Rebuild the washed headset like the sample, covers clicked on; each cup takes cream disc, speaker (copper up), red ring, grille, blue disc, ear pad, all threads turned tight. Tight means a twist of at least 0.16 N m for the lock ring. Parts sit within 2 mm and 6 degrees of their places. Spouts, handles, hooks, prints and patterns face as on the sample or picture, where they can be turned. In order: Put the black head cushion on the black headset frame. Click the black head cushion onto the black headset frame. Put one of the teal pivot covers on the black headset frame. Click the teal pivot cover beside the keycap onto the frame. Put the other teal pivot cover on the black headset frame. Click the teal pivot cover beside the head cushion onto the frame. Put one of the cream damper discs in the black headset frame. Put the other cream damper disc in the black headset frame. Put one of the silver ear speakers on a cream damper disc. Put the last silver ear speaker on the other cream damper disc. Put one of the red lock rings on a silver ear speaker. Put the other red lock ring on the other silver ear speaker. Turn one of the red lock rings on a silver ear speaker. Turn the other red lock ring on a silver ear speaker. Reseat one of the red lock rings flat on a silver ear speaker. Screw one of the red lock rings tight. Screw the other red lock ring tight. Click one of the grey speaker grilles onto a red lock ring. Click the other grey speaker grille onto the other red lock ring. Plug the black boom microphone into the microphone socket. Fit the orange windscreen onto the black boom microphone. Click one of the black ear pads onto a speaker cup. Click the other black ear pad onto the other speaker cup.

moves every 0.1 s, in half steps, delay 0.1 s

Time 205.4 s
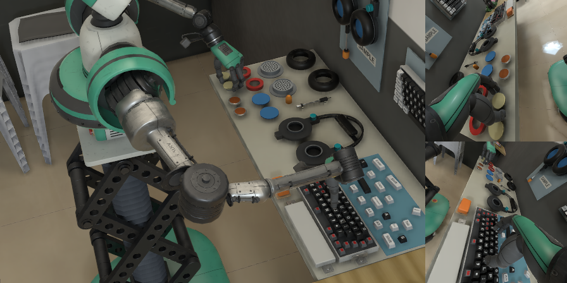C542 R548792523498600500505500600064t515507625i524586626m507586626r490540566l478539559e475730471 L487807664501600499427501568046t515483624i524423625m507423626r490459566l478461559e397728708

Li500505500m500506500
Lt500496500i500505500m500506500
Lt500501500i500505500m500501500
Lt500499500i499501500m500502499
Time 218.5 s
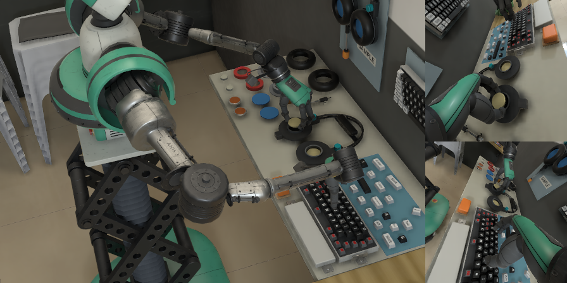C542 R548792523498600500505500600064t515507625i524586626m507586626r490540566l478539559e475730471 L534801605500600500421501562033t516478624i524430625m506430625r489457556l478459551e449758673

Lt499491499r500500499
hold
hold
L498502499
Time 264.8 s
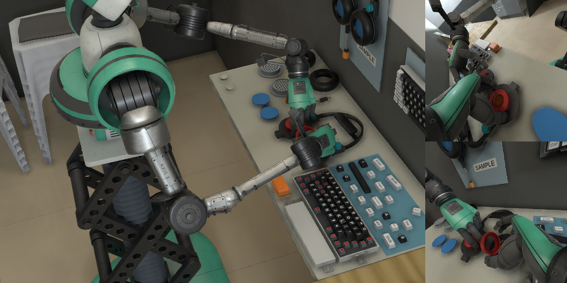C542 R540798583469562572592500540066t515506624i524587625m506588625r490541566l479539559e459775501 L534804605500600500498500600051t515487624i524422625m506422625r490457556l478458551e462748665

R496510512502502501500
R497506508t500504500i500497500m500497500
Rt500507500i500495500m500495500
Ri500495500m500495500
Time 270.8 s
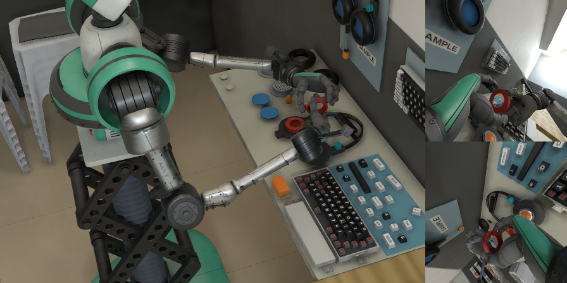C542 R546777588501482598535592516052t516513624i524580625m506580625r490543556l478542551e457779508 L547775591496520402410541512066t515494625i524413625m506413625r490460566l479461560e446769657

Lt500498500i500503500m500503500
L500500500t500496500i500505500m500505500
Li500505500m500505500
Lt500496500i500505500m500505500
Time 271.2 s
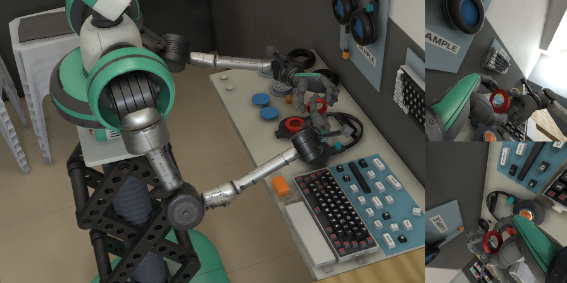C542 R546777588501482598535592516052t515513624i524580625m506580625r490543556l478542551e457779508 L547775591496520402410541512060t515491625i524417625m506416625r490460566l479461560e446769657

Lt500496500i500505500m500505500
Li500501500m500505500
Lt500500499m501500500
Lt500496500i500502500m500501500r500500499l500500499
Lt500491499i500505500m500503499r500500497l500500497
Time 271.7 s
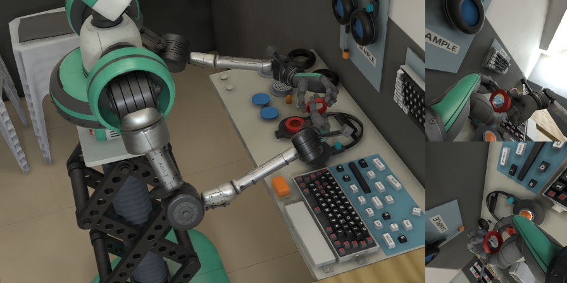C542 R546777588501482598535592516052t514513624i524580625m506580625r490543556l478542551e457779508 L547775591496520402410541512055t515489625i524419625m506420625r490460566l479461560e446769657

Rt502509499 Lt500492500m500504499l501500497
Lt500491499i499506499m500506499r500500497
Lr500500497l501499498
Ll500500498
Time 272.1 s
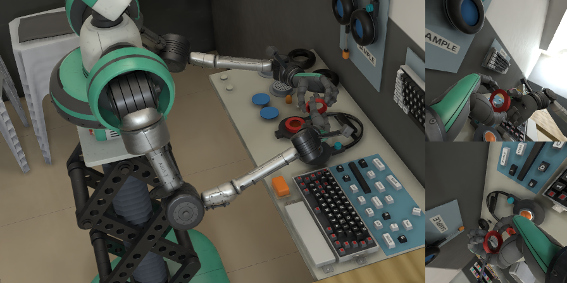C542 R546777588501482598535592516052t515513624i524580625m506580625r490543556l478542551e457779508 L547775591496520402410541512053t515488624i524420625m506420625r491460563l479461557e446769657

Lr500500497l500500498
Li500505500l500500498
Lr499500497l500499498
hold
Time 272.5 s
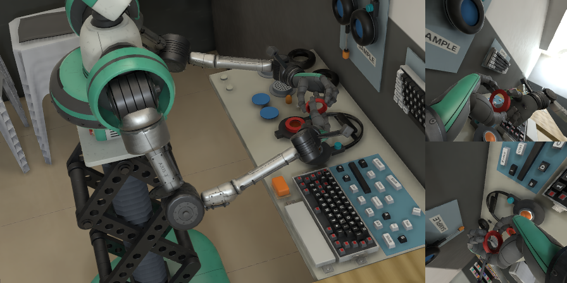C542 R546777588501482598535592516052t515513624i524580625m506580625r490543556l478542551e457779508 L547775591496520402410541512052t515488624i524420625m506421625r491460559l479460554e446769657

Lt501491500r500499498l500499498
hold
Rt501507500i499497500m500497500
R499500502t500502500i500499500m500499500 Lr499499499l500499499
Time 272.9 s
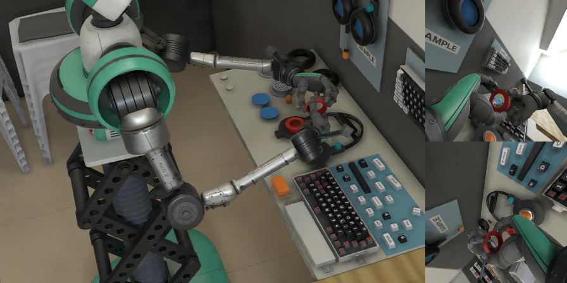C542 R546777588501482598535592516052t515513624i524580625m506580625r490543556l478542551e457779508 L547775591496520402409541512052t515488625i524420625m506421625r491459557l478459552e446769657

R499502504t500499500i500501500m500501500
Rt500499500i500501500m500501500
R498500499t500498500i500502500m500502500 Lr500498499
R498502483t500498500i500503500m500503500
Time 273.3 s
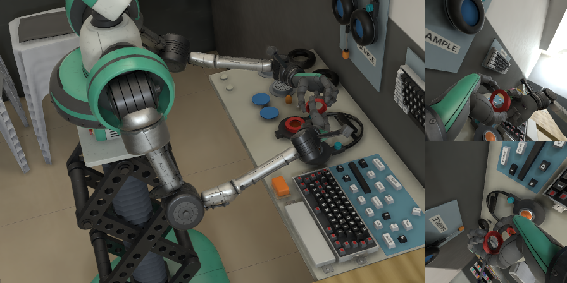C542 R546777588501482598535592516055t515511624i524581625m506581625r490543556l478542551e457779509 L547775591496520402409541512052t515488625i524420625m506421625r490458556l478458551e446769657

R499506464501498498500t500495500i500506500m500506500r500499501l500499501
R503510450500488487500r500497503
R505510444497478475500i500503500r500498506l501498505 L500500497506500499500
R507508450494466458500l501499503 L499508492526500499500
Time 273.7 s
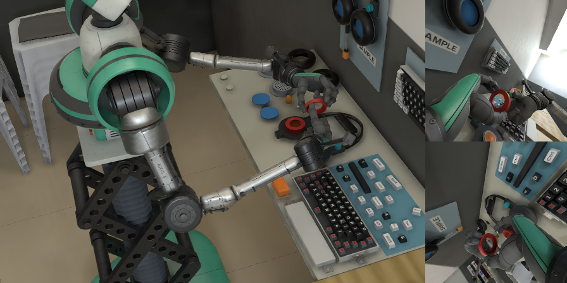C542 R546779579491483598541589519066t515506624i524587625m506587625r490540559l478540553e457777505 L547775591496521402410541513052t516488625i524420625m506421625r490457556l478458551e446769657

R510506457493456447500r500500503l501499506 L498514486550500497500e512468554
R509506462492452441500r500500502 L497518478566502495500e525444569
R508504463492452441500r500500502l500499504 L495524474574502496500
R508504463492450441500r500500502l500500502 L495526471578500496500
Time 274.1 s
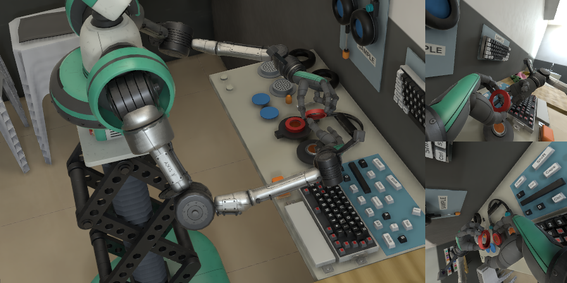C542 R546781571460496592562572530066t515506624i524587625m506587625r490540563l479539558e465774503 L546780587496554416411536527052t516488625i524420625m506421625r490457556l478458551e449763666

R508502463492450438500r500500502 L495526471578500496500
R505502464492452438500r500500502 L494528468578500496500
R504502465490452440500 L494534468578500496500
R504502465492450441500 L497536468576500495500
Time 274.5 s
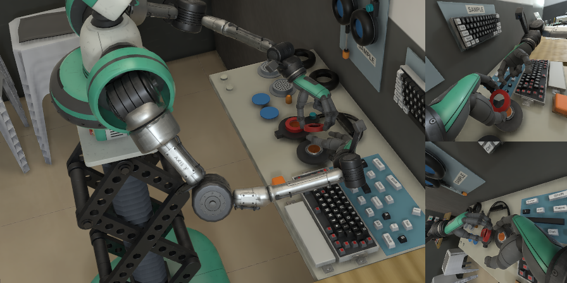C542 R547783561433528569573541555066t515506624i524587625m506587625r490540565l479539560e478766503 L544789581498593464412515545052t516488625i524421625m506421625r490457556l478458551e464742669

R502500464493450440500 L497540470571500496500
R501502466493452440500 L497544480548500496500
R498502466490452440500 L499546492524500498500
R497500468490452440500 L500534500
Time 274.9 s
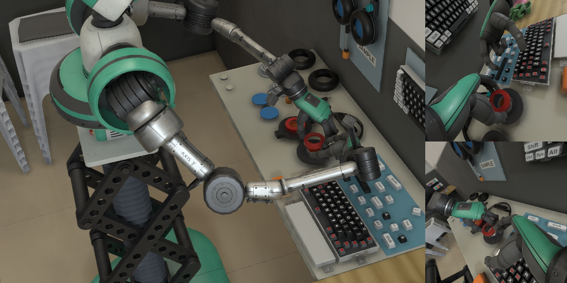C542 R547785554431556545564518575066t515506624i524587625m506587625r490540566l479539560e483761503 L544797578500600498412501548052t516488625i524421625m506421625r490457556l478458551e470738659

R497502468492450438500 L497518500
R497502465493450440500 L497508500
R495504464492450441500
R492506464492452441500
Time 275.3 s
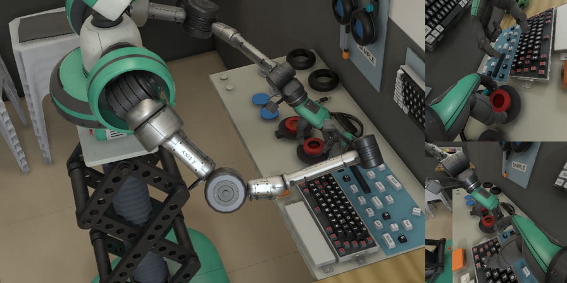C542 R547786544454587516533500595066t515506624i524587625m506587625r490540566l479539560e484758498 L544801578500600499412500548052t516488625i524421625m506421625r490457556l478458551e470740657

R492506464492452441500
R491506463494452442500
R492506464494454445500
R495506474495468461500
